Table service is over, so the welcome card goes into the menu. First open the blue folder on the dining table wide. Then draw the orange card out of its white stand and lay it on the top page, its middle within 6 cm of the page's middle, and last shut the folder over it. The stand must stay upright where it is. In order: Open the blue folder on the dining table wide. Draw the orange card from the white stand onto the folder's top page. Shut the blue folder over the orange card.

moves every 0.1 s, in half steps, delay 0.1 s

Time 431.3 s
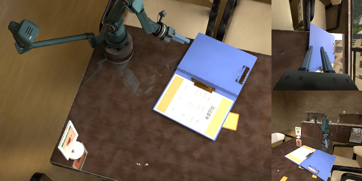C563 R538888502574567501563432462026

R432490395488542516500
R432490399489542513500
R431492403489542513500
R429492406489542513500
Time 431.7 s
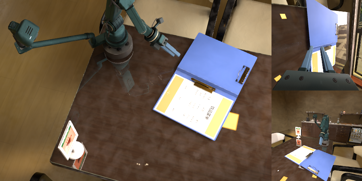C563 R526886483565573479558435451026

R430492408489544513500
R429492412491544513500
R428494415491542513500
R428494417491542513500
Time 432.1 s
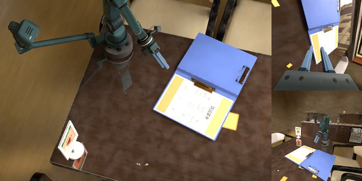C563 R513885466551576459549436441026

R427494419491542513500
R427496421491542513500
R425498421491542513500
R426500423491542511500
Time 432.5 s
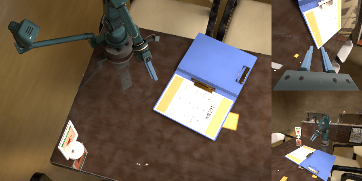C563 R500884452532577445537436433026

R426500423493544510500
R427502425493544510500
R425504428493544512500
R425506428491542511500
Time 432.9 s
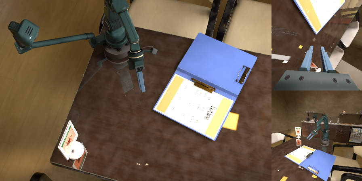C563 R487884438511576436523435427026

R423506428491542511500
R423506428488542510500
R421508429488542510500
R421508429486540508500
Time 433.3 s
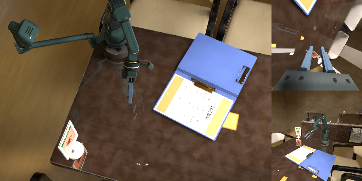C563 R473885425488572431508432427026

R419510429483540507500
R419510428481540507500
R417512428481538506500
R417512428479538506500
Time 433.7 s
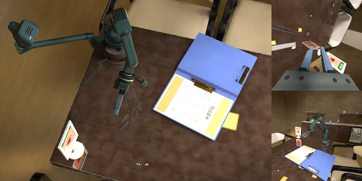C563 R458886412467564431493425434026

R417514428476536505500
R418514430473534506500
R416516431470532504500
R416516431468530505500
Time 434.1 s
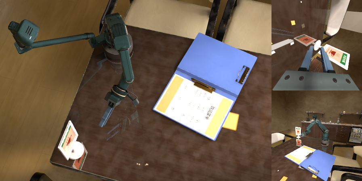C563 R442888398449553432482416449026

R418516432468526503500
R430514445470520502500
R449512459476514503500
R471508477
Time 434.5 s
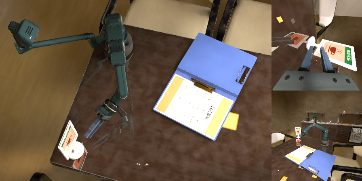C563 R427890387436538433477408470026

hold
hold
hold
hold
hold
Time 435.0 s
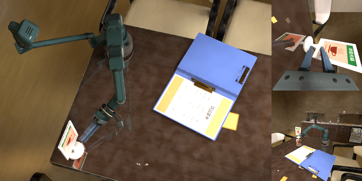C563 R424891384434534433477406476026

hold
R501502498
hold
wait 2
R485508485498500501524
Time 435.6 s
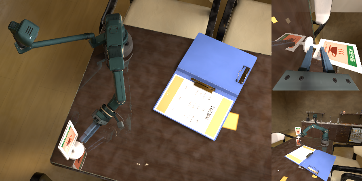C563 R424892383434534433477406476026

R471516473
R466520468
R472516475
R484510486
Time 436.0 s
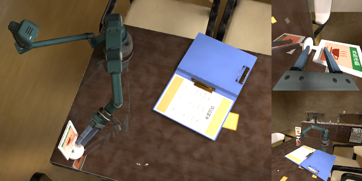C563 R420894380434533433477406477050

hold
hold
hold
R502502499
R502508499
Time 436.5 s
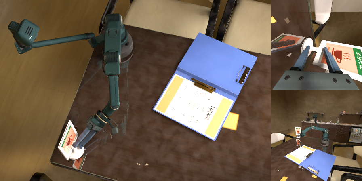C563 R418895378434533433477406477050

R502512499
R500500500
hold
hold
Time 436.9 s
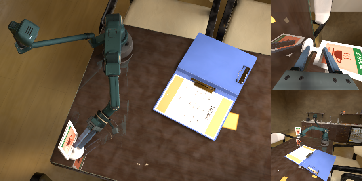C563 R418895378434532433477405477049

hold
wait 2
R498502501499502488500
R494504502494502481500
R496504501495500483500
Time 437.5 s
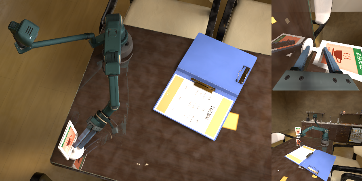C563 R418895378434534433475406477050

hold
hold
hold
R498502501501500498505
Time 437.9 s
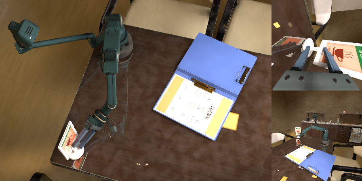C563 R417895378437537432469407479050

R498500501
hold
hold
R499504502500502500500
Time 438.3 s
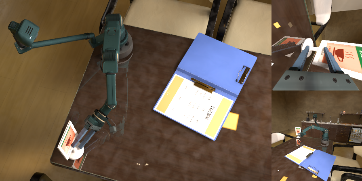C563 R417895378437537432469407479053

hold
hold
hold
R500500500501500498506
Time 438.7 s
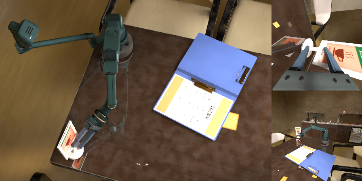C563 R417895378436536432469407479054

hold
hold
hold
hold
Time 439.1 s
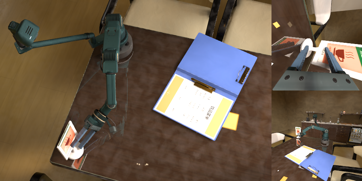C563 R417894378437536432469407479058

hold
R500500500502500499505
hold
hold
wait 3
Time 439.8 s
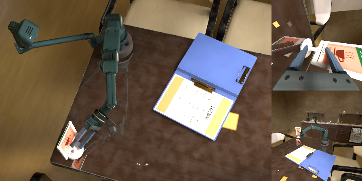C563 R417894377436536432470407479062

R502502501502502506500
R504500501503502512500
R506496500506500515500
R506494498506500513500
R504492499503500510500
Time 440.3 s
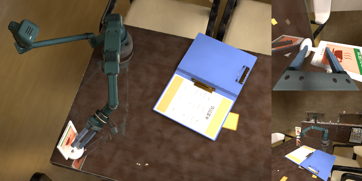C563 R418894377434534433475406477063

R502494499
R500496500
hold
hold
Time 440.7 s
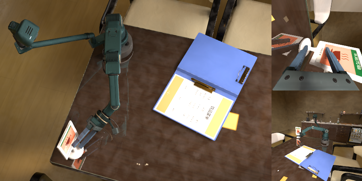C563 R418893377433532433479405476063

hold
hold
hold
R498498501
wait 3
R518486505502500499460
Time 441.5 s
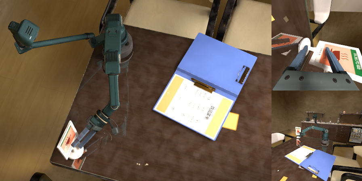C563 R418892377433532433479405476063

R534472511502498501460
R536458510505494511460
R524454505510488520480
R510452499514482527500
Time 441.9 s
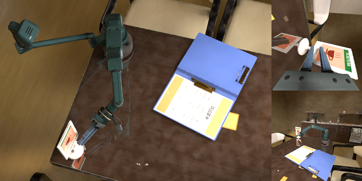C563 R423887379433531432483405473007

R503452495517480530500
R500452494518480534500
R501452496516480535500
R501452496516480535500
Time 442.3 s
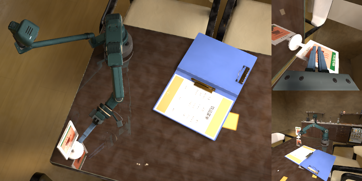C563 R424878378436525427506407463006

R501452496516480535500
R501452496516480535500
R501452496514480535500
R499452496514480535500
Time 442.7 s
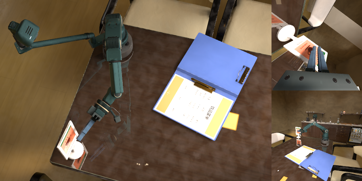C563 R424870378440520422528414457006

R499452496514482535500
R501454496512482536500
R501454496512482536500
R499456498512482536500
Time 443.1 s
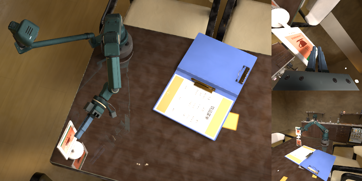C563 R424861377447514416554429454006

R498454499512484536500
R498456499513484538500
R495460497513484538500
R489464499513484538500
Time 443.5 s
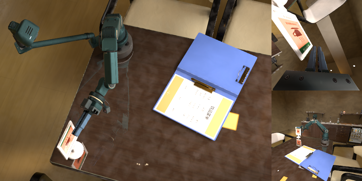C563 R424853376454509412573448456006

R485470500513486538500
R480476502511488538500
R471482502512490540500
R465488502513490540500
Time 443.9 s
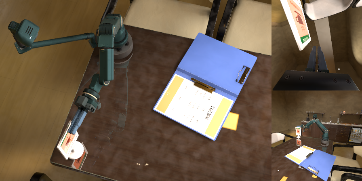C563 R421847376460506409587471460006

R463492502513490538500
R468498503511492532500
R474502503510494526500
R484512502
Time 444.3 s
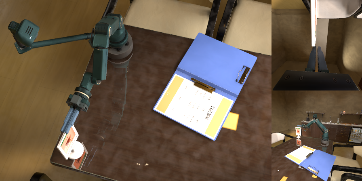C563 R414846377464504407593495464006

R494520502
R498518501501500502500
R500510500
hold
